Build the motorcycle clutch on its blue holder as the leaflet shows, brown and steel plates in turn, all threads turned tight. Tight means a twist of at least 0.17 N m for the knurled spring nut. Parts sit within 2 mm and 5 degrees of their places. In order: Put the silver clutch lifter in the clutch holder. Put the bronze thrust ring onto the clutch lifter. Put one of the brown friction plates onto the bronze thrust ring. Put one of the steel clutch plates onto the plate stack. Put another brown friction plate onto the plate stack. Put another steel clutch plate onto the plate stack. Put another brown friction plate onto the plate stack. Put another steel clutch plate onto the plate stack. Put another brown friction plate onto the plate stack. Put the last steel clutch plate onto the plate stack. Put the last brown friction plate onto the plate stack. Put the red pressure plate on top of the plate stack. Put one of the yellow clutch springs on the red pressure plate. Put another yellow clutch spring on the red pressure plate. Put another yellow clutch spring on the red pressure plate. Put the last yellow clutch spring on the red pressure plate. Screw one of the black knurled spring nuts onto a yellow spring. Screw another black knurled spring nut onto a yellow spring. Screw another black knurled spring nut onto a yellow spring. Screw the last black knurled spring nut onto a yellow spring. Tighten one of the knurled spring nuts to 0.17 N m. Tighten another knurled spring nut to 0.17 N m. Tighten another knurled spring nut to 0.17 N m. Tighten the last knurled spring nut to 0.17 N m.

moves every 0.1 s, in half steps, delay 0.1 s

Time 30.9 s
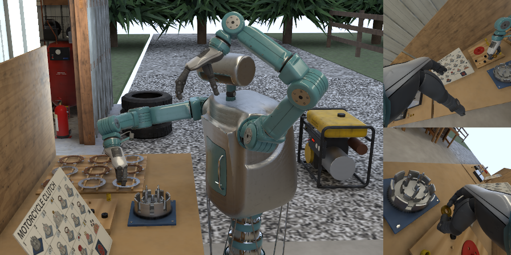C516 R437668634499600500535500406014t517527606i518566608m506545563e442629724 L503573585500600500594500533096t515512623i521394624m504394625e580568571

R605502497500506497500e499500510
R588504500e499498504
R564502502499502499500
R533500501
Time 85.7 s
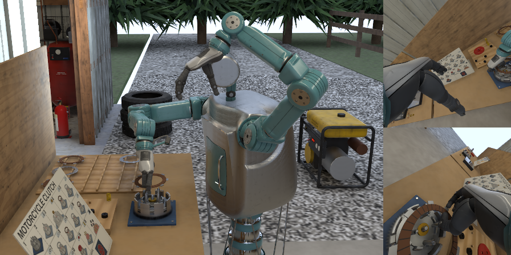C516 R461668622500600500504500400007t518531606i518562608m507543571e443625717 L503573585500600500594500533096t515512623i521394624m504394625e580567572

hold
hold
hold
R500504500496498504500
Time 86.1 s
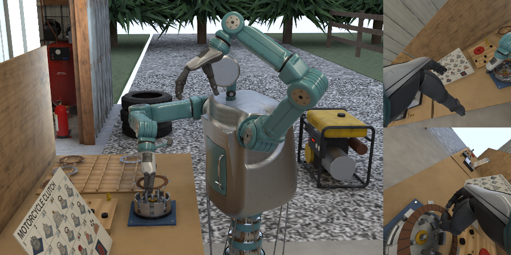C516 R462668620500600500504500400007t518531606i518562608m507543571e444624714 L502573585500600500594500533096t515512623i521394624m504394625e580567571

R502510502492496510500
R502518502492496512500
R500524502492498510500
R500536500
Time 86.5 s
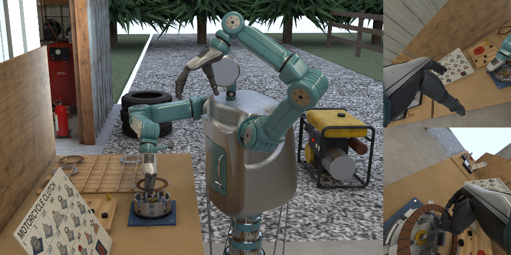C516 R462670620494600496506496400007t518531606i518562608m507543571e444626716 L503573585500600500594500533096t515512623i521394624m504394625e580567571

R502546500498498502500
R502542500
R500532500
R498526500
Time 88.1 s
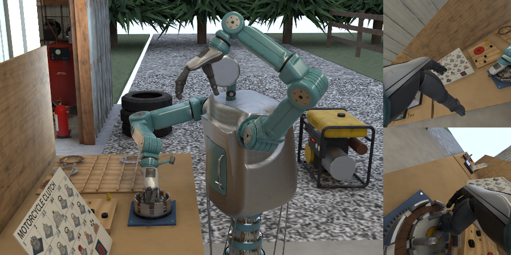C516 R462683620492599493508494400011t518528607i518564608m507543571e445634717 L503573585500600500594500533096t515512623i521394624m504394625e580567571

Rm500500502
Ri499501500m500500503
hold
R500490500
R500470500
R500454500
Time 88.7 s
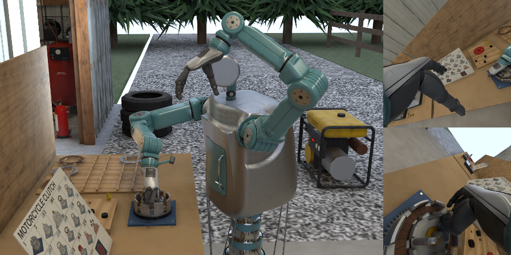C516 R462682620492599493508494400012t518528606i517566608m507543574e445634717 L503573585500600500594500533096t515512623i521394624m504394625e580567571

R500450500e494464498
R498452508
R496458520
R489468544500498498500
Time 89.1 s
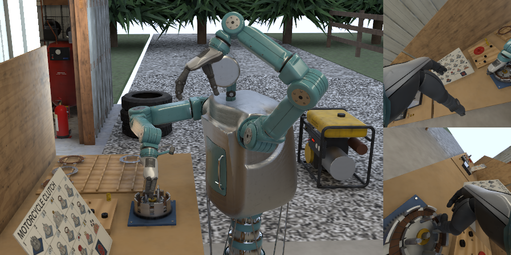C516 R462672621492599493508494400012t518528606i517566608m507543574e443627718 L503573585500600500594500533096t515512623i521394624m504394625e580568572

R482482574498496498500
R476494596498494498500
R474498605498492496500
R474500607500492496500
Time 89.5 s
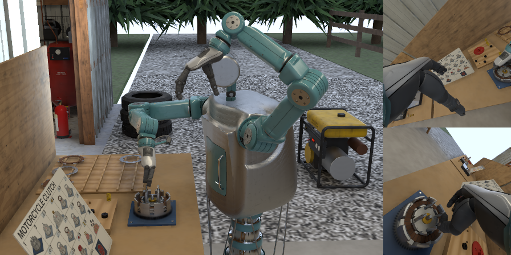C516 R458668634493599492510492401012t518528606i517566608m507543574e441626732 L503573585500600500594500533096t515512623i521394624m504394625e580568571

R474502607500494498500e518498614
R474508609500494498500e528498615
R476512610500492496500e536502611
R474514607500492496500e544504605
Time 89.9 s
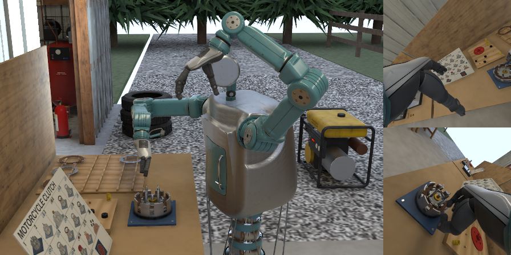C516 R453668657495599490515491401012t518528606i517566608m507543574e445626757 L503573585500600500594500533096t515512623i521394624m504394625e581567571

R474516607500494498500e552502599
R474516607498494498500
R474516607498492496500
R472514607500492496500
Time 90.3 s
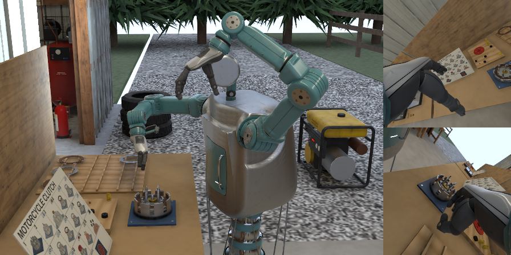C516 R448671680497599489519489402012t518528606i517566608m507543574e456627779 L503573585500600500594500533096t515512623i521394624m504394625e581567571

R472514607500492498500
R474516607500494498500
R474516607500494498500
R474516607500492498500
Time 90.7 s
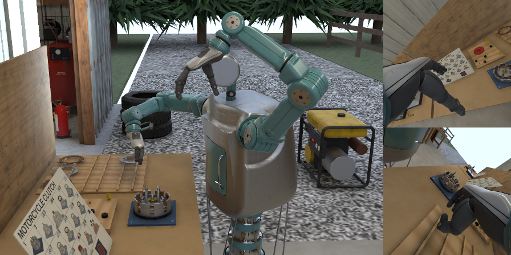C516 R442674703500599487524488404012t518528606i517566608m507543574e469626793 L503573585500600500594500533096t515512623i521394624m504394625e581567571

R474516607500492498500
R474516607500492498500
R474516607498492498500
R474516607498494498500
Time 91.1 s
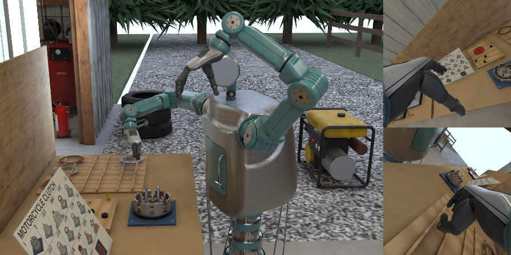C516 R436677726502599486529486405012t518528606i517566608m507543574e478624800 L503573585500600500594500533096t515512623i521394624m504394625e581567571

R474516607500494498500
R474514599502494498500
R478512586500494498500
R485510560
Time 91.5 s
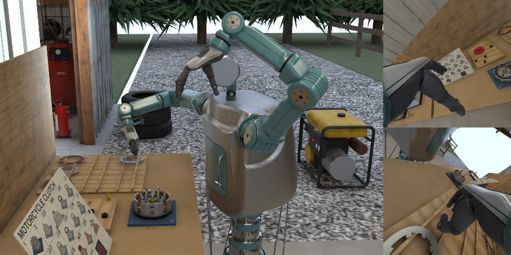C516 R431681749505599485533484407012t518528606i517566608m507543574e481623802 L503573585500600500594500533096t515512623i521394624m504394625e581567571

R493506528
R498502506502498500500
hold
hold
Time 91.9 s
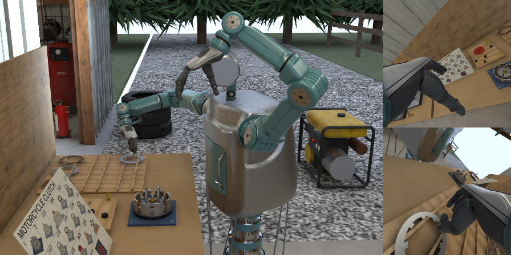C516 R429682757505599485535484408012t518528606i517566608m507543574e481623801 L503573585500600500594500533096t515512623i521394624m504394625e581567571

R500522500t499499501i500501500
R500544500
R500550500t499499500
R500542500
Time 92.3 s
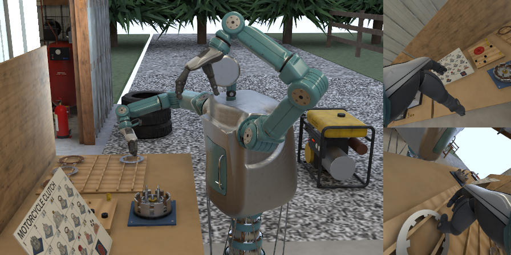C516 R429686757505599485535484408013t517527607i517567608m507543574e480625801 L503573585500600500594500533096t515512623i521394624m504394625e581567571

R500532500
R500522500
R500512500
hold
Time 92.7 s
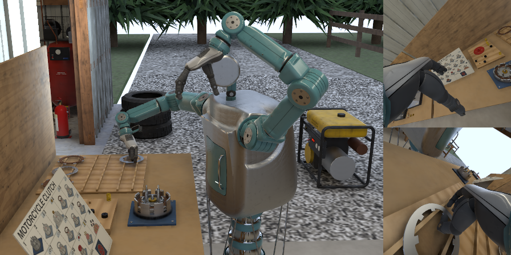C516 R429693757505599485535484408014t517526606i517567608m507543574e479627800 L503573585500600500594500533096t515512623i521394624m504394625e581567571

hold
hold
Rt501505500i501495500
hold
Ri501495500
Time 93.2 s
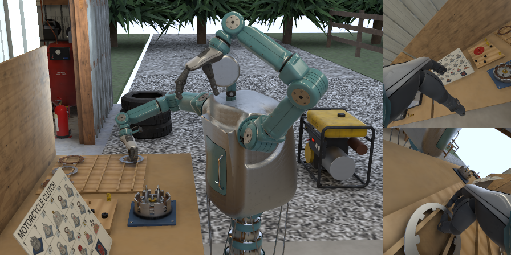C516 R429694757505599485535484408010t517529606i518564608m507543574e479627800 L503573585500600500594500533096t515512623i521394624m504394625e581567571

Ri500495500
Rt500502500i500495500
Rt500500499i500497498
Rt500501499m500500498
Rt500504498i501495497
Ri501495499m500500497
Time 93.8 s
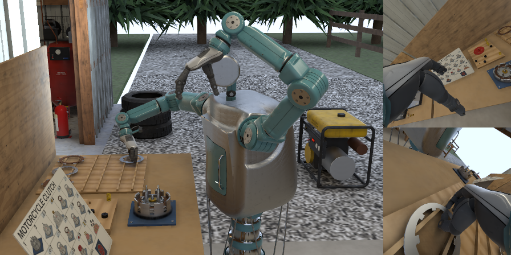C516 R429694757505599485535484408006t518531606i518560607m507543573e479627800 L503573585500600500594500533096t515512623i521394624m504394625e581567571

Rt500504499
Ri501494498m500500498
Rt500502499i501495497
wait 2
R500494500
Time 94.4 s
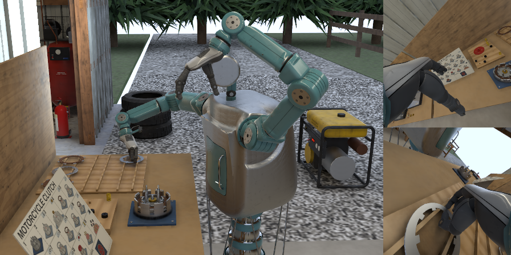C516 R429694757505599485535484408004t518533606i518560608m507543570e479627800 L503573585500600500594500533096t515512623i521394624m504394625e581567571

R500478498
R500466492
R504462482502502500500
R511466460
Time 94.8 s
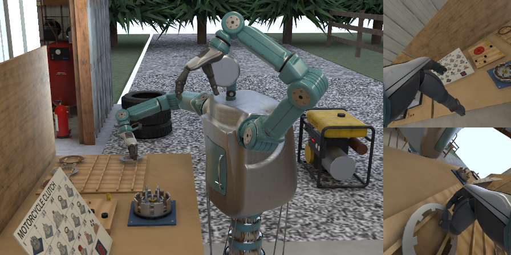C516 R429689755505599485535485408004t518532607i518560608m507543570e479626800 L503573585500600500594500533096t515512623i521394624m504394625e581567571

R515474432502504500500
R522478410502506500500
R526478397502508500500
R526478391504508502500
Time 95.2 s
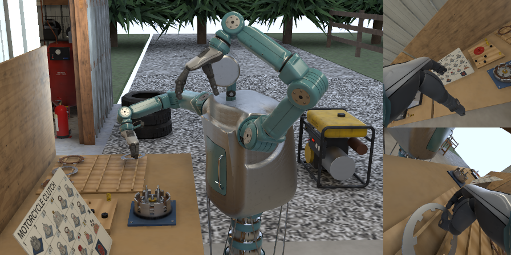C516 R433683740505599488531487406004t518532607i518560608m507543570e480624801 L503573585500600500594500533096t515512623i521394624m504394625e581567571

R526478391504506502500
R526478393502506500500
R526478391502508500500
R526478391502508500500e453514463
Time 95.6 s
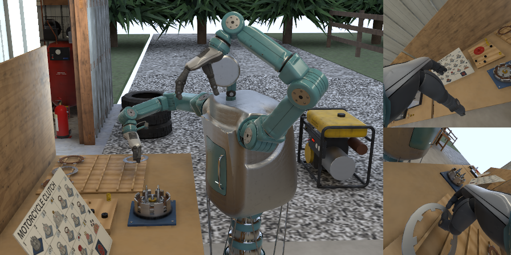C516 R439679717503599490527490404004t518532607i518560608m507543570e475627798 L503573585500600500594500533096t515512623i521394624m504394625e581567571

R528480391502508500500e447510455
R526480393502508500500e443510447
R526478393504508500500e439512437
R526478391504508500500e438508427
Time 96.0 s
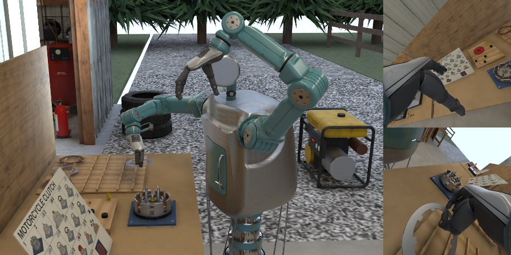C516 R444675694503600492522492403005t518532607i518560608m507543570e464629788 L503573585500600500594500533096t515512623i521394624m504394625e581567571

R528480391502508500500
R528482391502508502500
R526482391504508502500
R526486391504508500500
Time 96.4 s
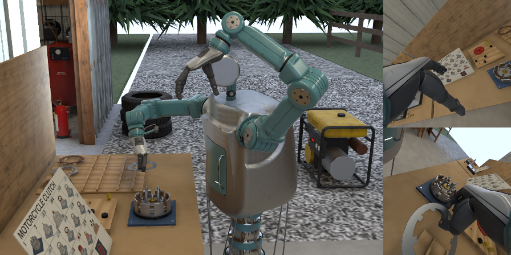C516 R450671671501600495516495401005t518532607i518560608m507543570e451631770 L503573585500600500594500533096t515512623i521394624m504394625e581567571

R526488391502508500500e462492389
R526490391502508502500i501496499e472488387
R526492391502508502500e483490384
R528496391502508500500e493492384
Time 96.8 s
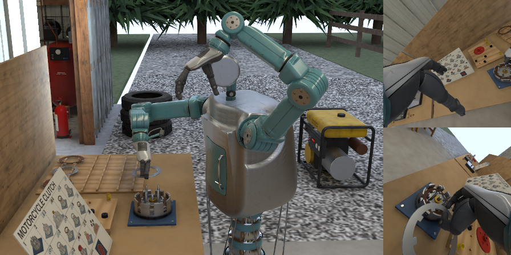C516 R456668648501600498511498401004t518532607i519560608m507543570e443630746 L503573585500600500594500533096t515512623i521394624m504394625e580567571

R526500393502508500500
R522500406502506502500
R518500426502504502500
R511500454
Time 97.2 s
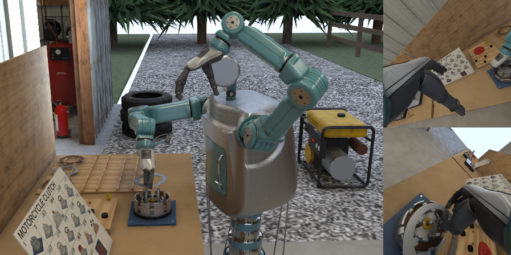C516 R461668626500600500506500400004t518532607i519560608m507543570e443628723 L503573585500600500594500533096t515512623i521394624m504394625e581567571

R504500480500502500500
hold
hold
hold
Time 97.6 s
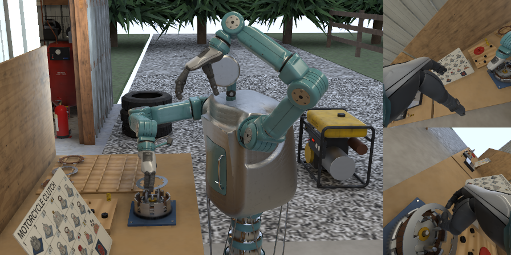C516 R462668622500600500505500400004t518532607i519560608m507543570e444628716 L503573585500600500594500533096t515512623i521394624m504394625e581567571

R500506500496502504500
R500514500492504508500
R500528500492504508500
R500540500494504506500
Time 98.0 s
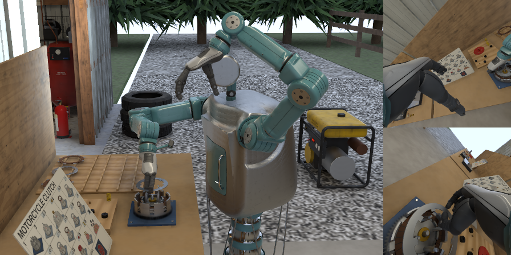C516 R462670622497600497503497400004t518532607i519560608m507543570e444629717 L503573585500600500594500533096t515512623i521394624m504394625e581567571

R500544500
R500542502
R500534502e502512502
R500526500
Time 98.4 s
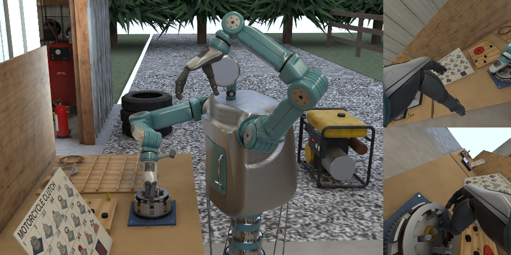C516 R462679622495600495502495400004t518532607i519560608m507543570e444634719 L503573585500600500594500533096t515512623i521394624m504394625e581567571

hold
R500504500
R500500500
hold
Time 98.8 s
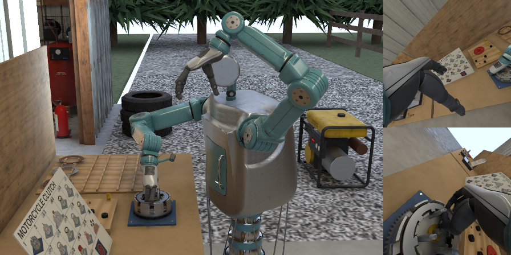C516 R462681622495600495502495400004t518532607i519560608m507543570e445635719 L503573585500600500594500533096t515512623i521394624m504394625e581567571

Ri500497499
Rt500501500i500499500
Rt500499500i500501500
Rt500498500i500502500
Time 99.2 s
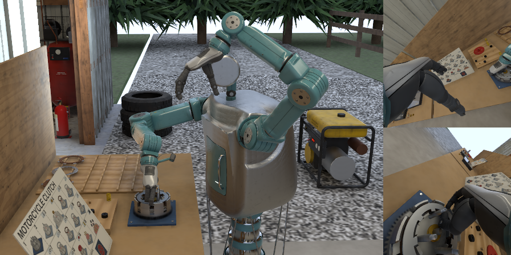C516 R462681622495600495502495400005t518532607i519560608m507543570e445635719 L503573585500600500594500533096t515512623i521394624m504394625e581567571

Rt500498500i500503500
Rt500497500i500503500
R500502502t500497500
Rt500496500
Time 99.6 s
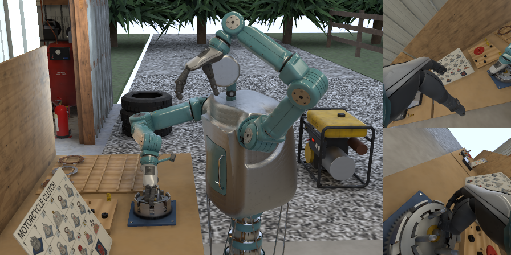C516 R462681622495600495502495400008t518530607i519563608m507543570e445635719 L503573585500600500594500533096t515512623i521394624m504394625e581567571

hold
hold
R500498502
R500484502t500497501
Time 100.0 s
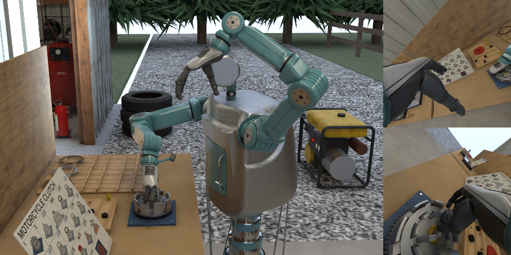C516 R462681622495600495502495400010t518529606i519564608m507543570e445635719 L503573585500600500594500533096t515512623i521394624m504394625e581567571

R500468502
R500460500i500501500
R500460500t500502500i499501500m500500502
R500458498t500503499m500500503
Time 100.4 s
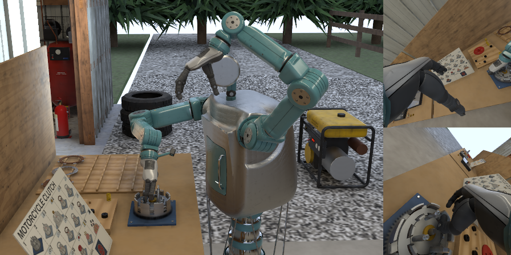C516 R462675622495600495502495400013t518526607i519564608m507543570e444633719 L503573585500600500594500533096t515512623i521394624m504394625e581567571

R500460500m499500503
R500460500m499500502
R500464500m500500502
R500478500
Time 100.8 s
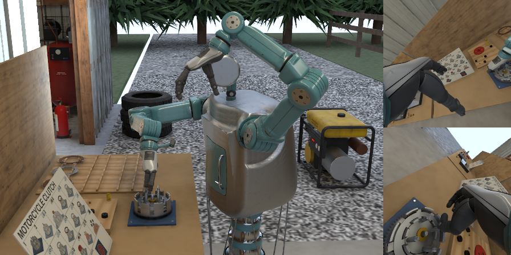C516 R462666622495600495502495400010t518529606i518564608m506543573e443628718 L503573585500600500594500533096t515512623i521394624m504394625e581567571

R500492500
hold
hold
B500500501
B499498507
